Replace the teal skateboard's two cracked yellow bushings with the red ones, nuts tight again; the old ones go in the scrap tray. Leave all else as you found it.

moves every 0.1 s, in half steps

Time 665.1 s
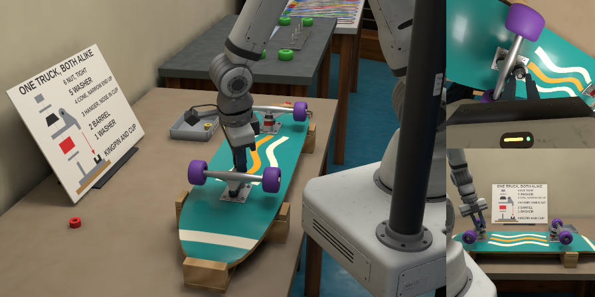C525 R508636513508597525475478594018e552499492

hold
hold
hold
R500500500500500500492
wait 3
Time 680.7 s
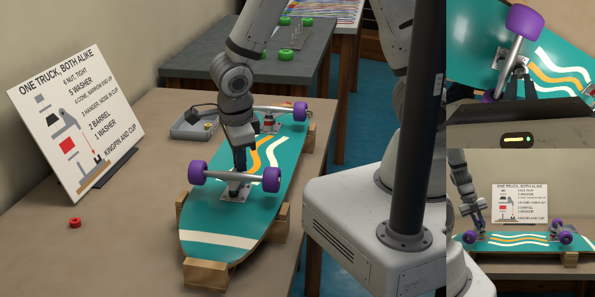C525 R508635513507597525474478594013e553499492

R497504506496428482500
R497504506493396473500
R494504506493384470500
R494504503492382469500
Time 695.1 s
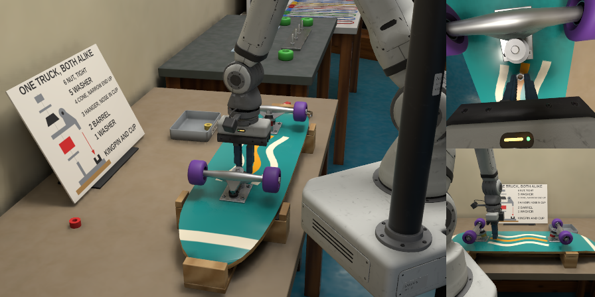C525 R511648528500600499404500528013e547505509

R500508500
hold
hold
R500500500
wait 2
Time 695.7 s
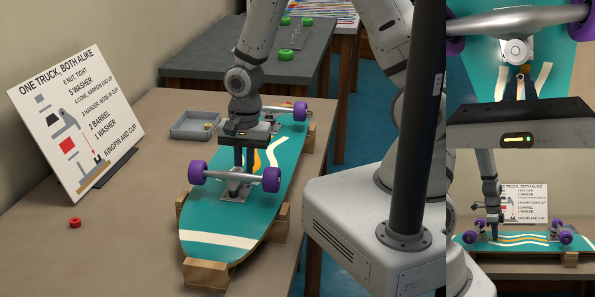C525 R511649528500600500404500528013e546505510

R500500500500500500510
R500500500500500500507
hold
hold
R500488500
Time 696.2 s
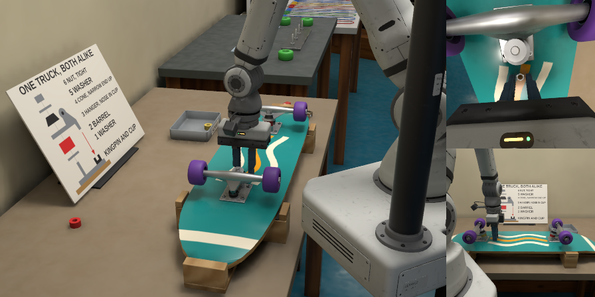C525 R511649528500600500404500528020e546505510

R500464500
R497440489506500500511
R492420469516500496500
R485428442526500492500
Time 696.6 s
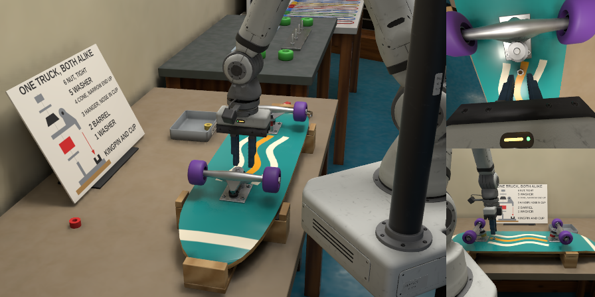C525 R510639525501600504404500528028e554500503

R478456423536500488500
R481492435533500491500
R488522467520500495500
R499532496
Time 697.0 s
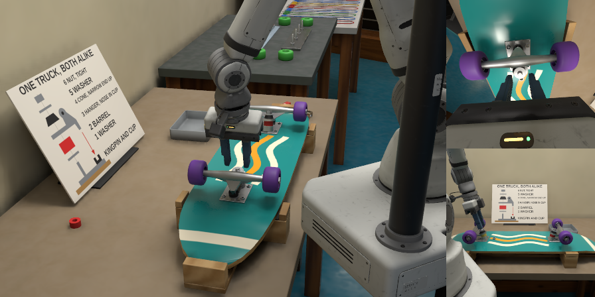C525 R507635513507597525404500527031e553499492

R503524506
R500508503500500500489
hold
R500500500
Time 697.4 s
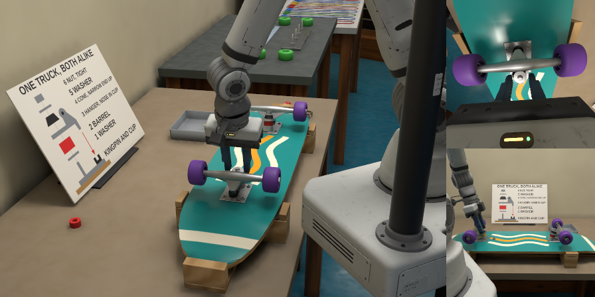C525 R507638514507596525404500527030e550500492

hold
hold
hold
R501500501500500500494
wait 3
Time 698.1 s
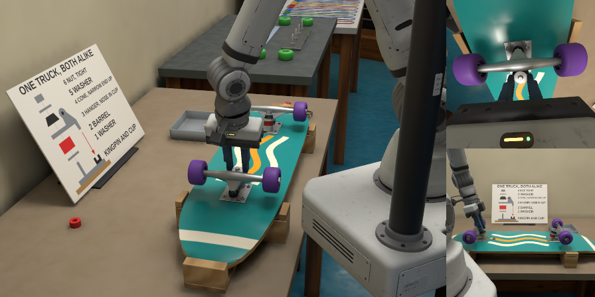C525 R507637514507597525404500527024e550500492

R499482496
R499464496499500501500
R507460524489500506500
R519474562477500505500
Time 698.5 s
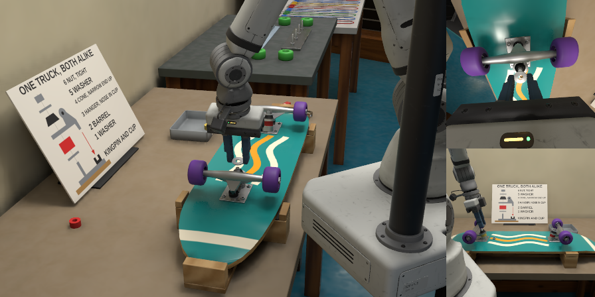C525 R507632515506597523404500527024e556498493

R524512591470500507500
R524546594472500508500
R520572572479500507500
R514578548486500505500
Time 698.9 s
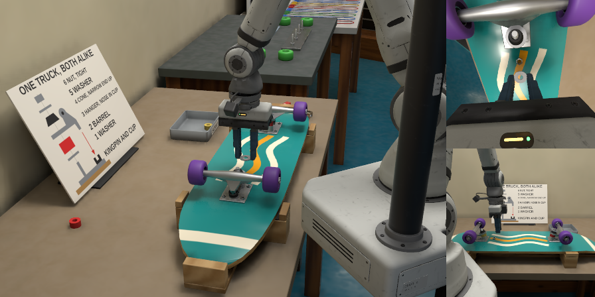C525 R512641533501600501404500528024e554501507

R507564521
R503542506
R501520499
R501510499
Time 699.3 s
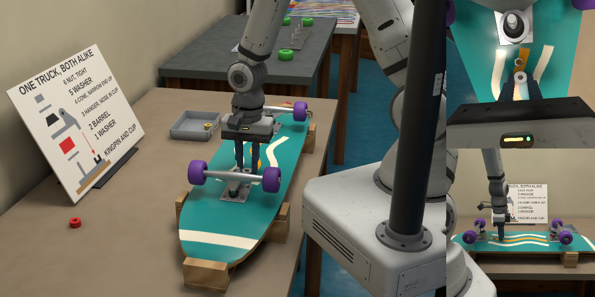C525 R513649535500600500404500528024e548506513

R500504500
hold
hold
R500500500500500500510
R500500500500500500507
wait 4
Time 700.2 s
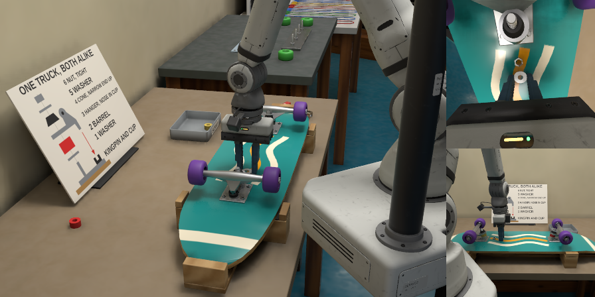C525 R513649535500600500404500528024e547506514

hold
hold
R500488500
R501466499
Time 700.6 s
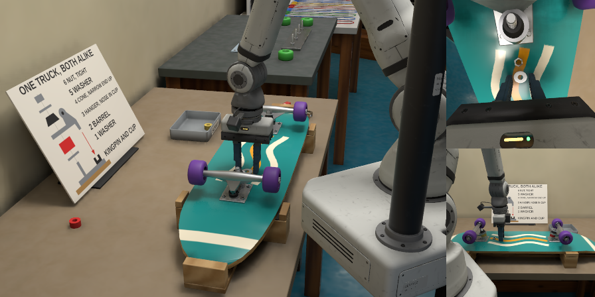C525 R513649535500600500404500528031e548506513

R497442486504500499500
R491426462511500497500
R481430432521500493500
R474444408528500492500
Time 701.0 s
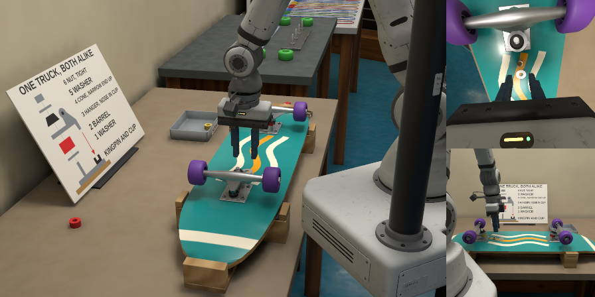C525 R511636528502600508404500528031e556499502

R474474411528500492500
R480508433523500495500
R488534464514502495500
R496542490
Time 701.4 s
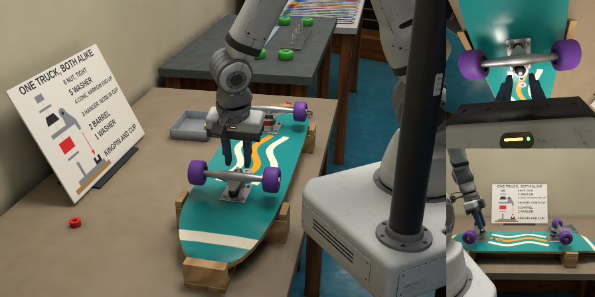C525 R507635514507597525404500528031e552499492

R500532503
R503518506
R503508503500500500486
hold
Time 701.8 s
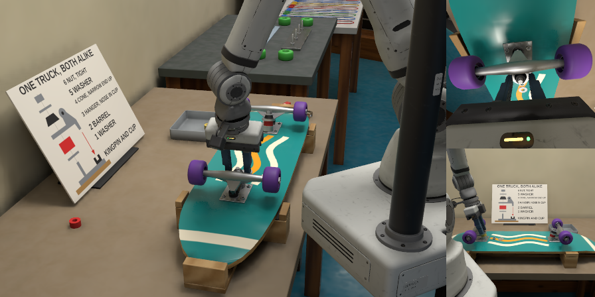C525 R507640514508597525404500528031e548501493

hold
hold
hold
hold
R500500500499500501493
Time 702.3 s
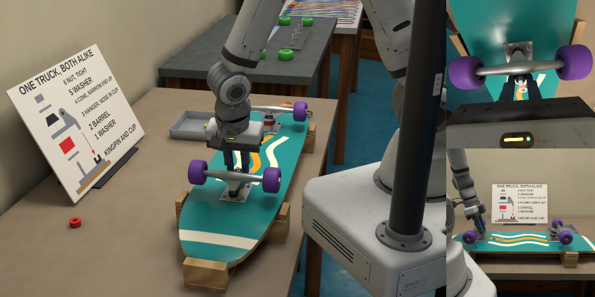C525 R507640514508597525404500528022e548501493

hold
hold
R499486496
R499472493
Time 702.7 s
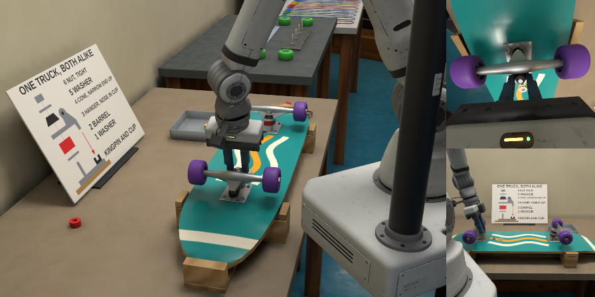C525 R507639514507597524404500528022e549501493

R497462491
R499464496
R507468524493500501504
R516474557484498504500
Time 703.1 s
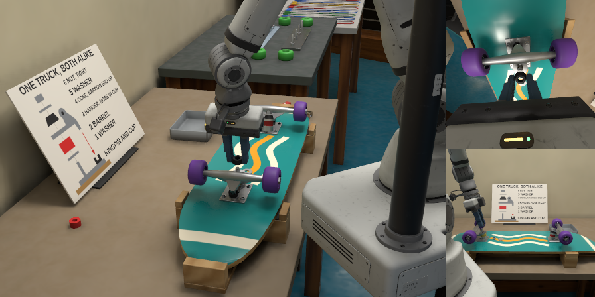C525 R507632514507597523404500528022e556498492

R526492587479500507500
R527514599479500507500
R527540599479500507500
R526556592480500505500
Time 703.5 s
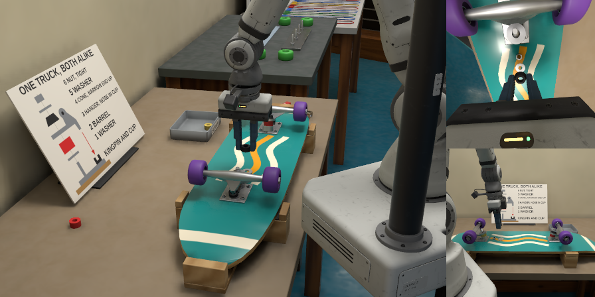C525 R512634533502600507404500528022e558498504

R520566567486500503500
R511566537493498501500
R504552513499498501500
R500536503
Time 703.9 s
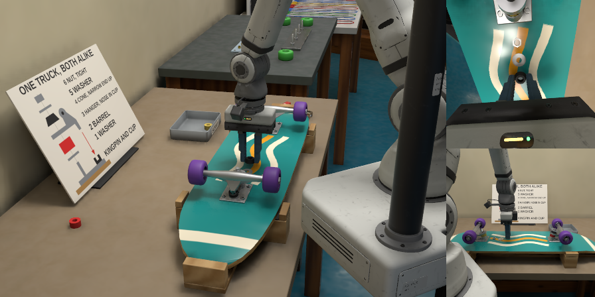C525 R515647542500600500404500528022e551505516

R500520500
hold
R500502500
R501500499
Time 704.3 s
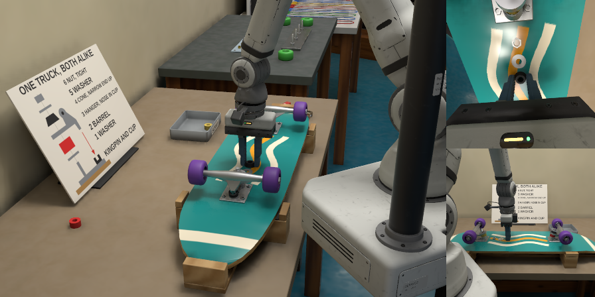C525 R515649542500600500404500528022e549507518

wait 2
R500500500
R500500500500500500510
R500500500500500500509
hold
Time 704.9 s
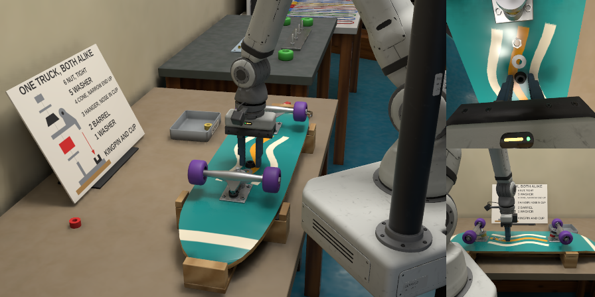C525 R515649542500600500404500528027e549507518

hold
R500486500
R500462500
R496444487501514501497
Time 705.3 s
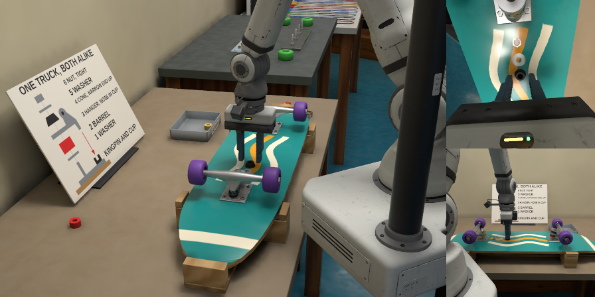C525 R515645542500600500404500528028e551505516

R491440467507538504500
R484446449511558506500
R480452439513570507500
R481462435513576507500
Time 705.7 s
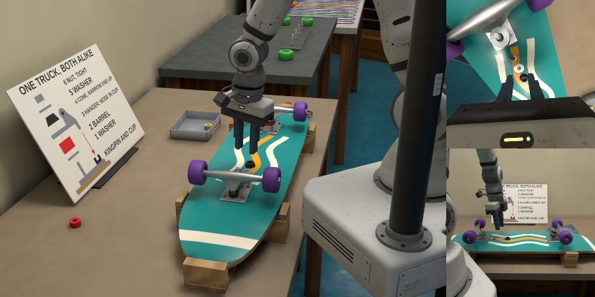C525 R512634532497600509423492564028e559498504

R481468435514578509500
R482476436514576509500
R481482435513578510500
R481490435513580510500
